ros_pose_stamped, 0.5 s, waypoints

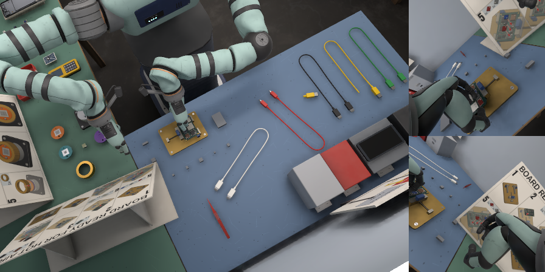R 467 -307 92, 0 0 -100, 100 -5 0, 15, tips 14 20 91, 14 59 92, 5 37 62. L 462 -129 28, -10 -10 -99, -99 -1 10, 13, tips 15 -21 90, 14 -57 91, 5 -37 62. Base. Camera 846 -132 1000, -29 5 -95, 46 88 -10
right_pose: {position: {x: 0.4666, y: -0.3071, z: 0.0923}, orientation: {x: 0.724, y: 0.690, z: -0.001, w: 0.002}}
right_gripper: {position: 0.0149}
right_thumb: {thumb_x: 0.0140, thumb_y: 0.0204, thumb_z: 0.0909}
right_index: {index_x: 0.0142, index_y: 0.0590, index_z: 0.0918}
right_middle: {middle_x: 0.0053, middle_y: 0.0369, middle_z: 0.0623}
left_pose: {position: {x: 0.4624, y: -0.1293, z: 0.0278}, orientation: {x: 0.710, y: -0.701, z: -0.002, w: 0.070}}
left_gripper: {position: 0.0134}
left_thumb: {thumb_x: 0.0145, thumb_y: -0.0210, thumb_z: 0.0903}
left_index: {index_x: 0.0143, index_y: -0.0572, index_z: 0.0912}
left_middle: {middle_x: 0.0052, middle_y: -0.0367, middle_z: 0.0620}
base: {forward: 0.0000, left: 0.0000, turn_left: 0.000}

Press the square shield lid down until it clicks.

right_pose: {position: {x: 0.4669, y: -0.3069, z: 0.0922}, orientation: {x: 0.724, y: 0.690, z: -0.002, w: 0.002}}
right_gripper: {position: 0.0152}
right_thumb: {thumb_x: 0.0140, thumb_y: 0.0203, thumb_z: 0.0909}
right_index: {index_x: 0.0142, index_y: 0.0591, index_z: 0.0917}
right_middle: {middle_x: 0.0053, middle_y: 0.0369, middle_z: 0.0624}
left_pose: {position: {x: 0.4792, y: -0.1223, z: 0.0291}, orientation: {x: 0.710, y: -0.700, z: -0.002, w: 0.070}}
left_gripper: {position: 0.0136}
left_thumb: {thumb_x: 0.0146, thumb_y: -0.0202, thumb_z: 0.0902}
left_index: {index_x: 0.0142, index_y: -0.0570, index_z: 0.0912}
left_middle: {middle_x: 0.0052, middle_y: -0.0361, middle_z: 0.0625}
base: {forward: 0.0001, left: -0.0001, turn_left: 0.000}
